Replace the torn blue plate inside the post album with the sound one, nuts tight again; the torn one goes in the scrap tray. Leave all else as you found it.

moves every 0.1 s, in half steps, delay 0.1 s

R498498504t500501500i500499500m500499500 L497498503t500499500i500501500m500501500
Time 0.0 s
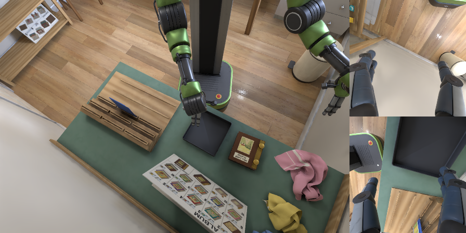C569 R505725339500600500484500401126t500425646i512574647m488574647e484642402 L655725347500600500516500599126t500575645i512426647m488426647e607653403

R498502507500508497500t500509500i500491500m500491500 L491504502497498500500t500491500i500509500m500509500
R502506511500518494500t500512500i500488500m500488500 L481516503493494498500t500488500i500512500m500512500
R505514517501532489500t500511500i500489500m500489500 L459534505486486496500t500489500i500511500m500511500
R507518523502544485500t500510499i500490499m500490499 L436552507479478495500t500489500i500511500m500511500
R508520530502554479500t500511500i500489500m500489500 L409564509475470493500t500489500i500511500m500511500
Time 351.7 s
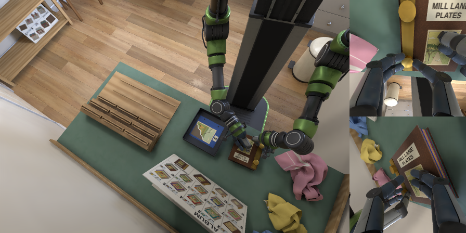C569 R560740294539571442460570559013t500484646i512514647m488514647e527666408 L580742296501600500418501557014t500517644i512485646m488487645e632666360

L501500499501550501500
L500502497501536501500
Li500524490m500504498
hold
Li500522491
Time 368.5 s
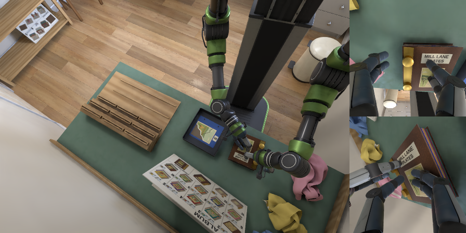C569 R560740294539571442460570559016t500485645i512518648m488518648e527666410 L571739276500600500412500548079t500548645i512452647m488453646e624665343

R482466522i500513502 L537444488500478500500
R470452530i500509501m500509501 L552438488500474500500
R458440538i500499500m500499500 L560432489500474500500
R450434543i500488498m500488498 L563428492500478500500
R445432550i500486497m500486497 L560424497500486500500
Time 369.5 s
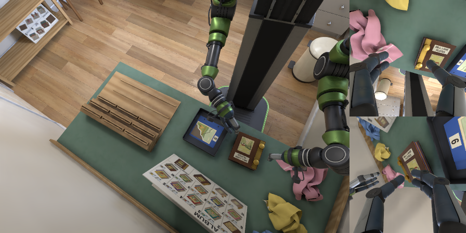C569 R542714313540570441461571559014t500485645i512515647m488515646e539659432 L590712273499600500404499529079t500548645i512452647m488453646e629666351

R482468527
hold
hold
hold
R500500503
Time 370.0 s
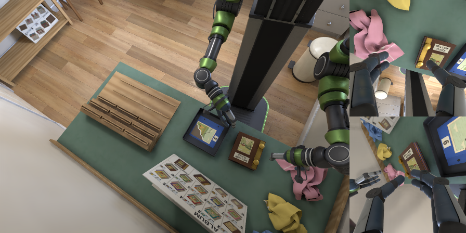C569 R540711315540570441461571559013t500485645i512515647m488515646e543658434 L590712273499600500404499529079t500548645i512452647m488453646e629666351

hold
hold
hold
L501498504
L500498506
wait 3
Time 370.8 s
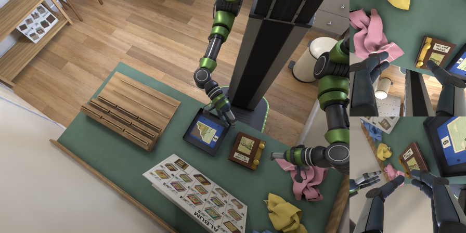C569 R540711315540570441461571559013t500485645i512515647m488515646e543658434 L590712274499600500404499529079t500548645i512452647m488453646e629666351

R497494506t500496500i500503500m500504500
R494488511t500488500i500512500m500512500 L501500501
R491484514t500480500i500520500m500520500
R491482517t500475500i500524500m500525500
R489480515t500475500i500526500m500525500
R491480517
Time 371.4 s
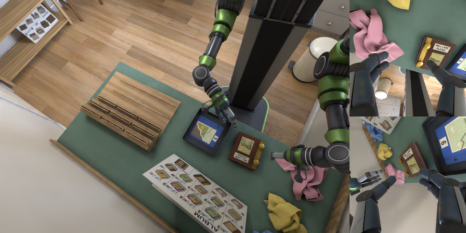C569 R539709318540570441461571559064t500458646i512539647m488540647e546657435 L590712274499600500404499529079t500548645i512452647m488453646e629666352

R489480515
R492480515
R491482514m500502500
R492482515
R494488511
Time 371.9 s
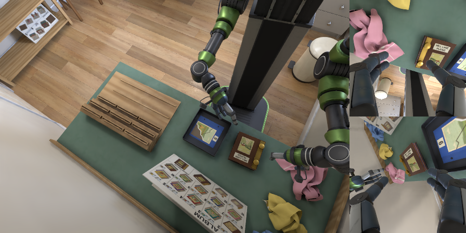C569 R537705321540570441461571559083t500449645i512550647m488549647e550656436 L590712274499600500404499529079t500548645i512452647m488453646e629666351

hold
hold
hold
hold
hold
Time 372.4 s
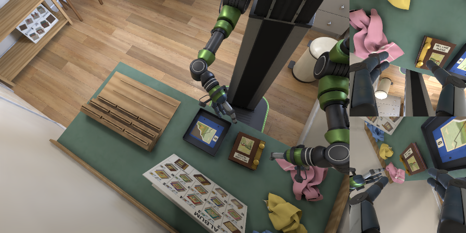C569 R536704321540570441461571559083t500449645i512550647m488550647e551655436 L590712274499600500404499529079t500548645i512452647m488453646e629666351

hold
hold
hold
hold
hold
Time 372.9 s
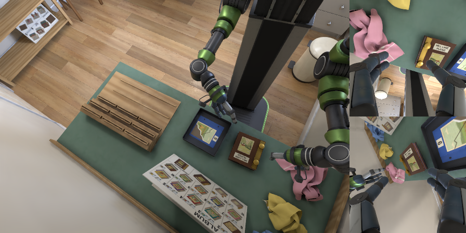C569 R536704321540570441461571559083t500449645i512550647m488550647e551655436 L590712274499600500404499529079t500548645i512452647m488453646e629666351

done
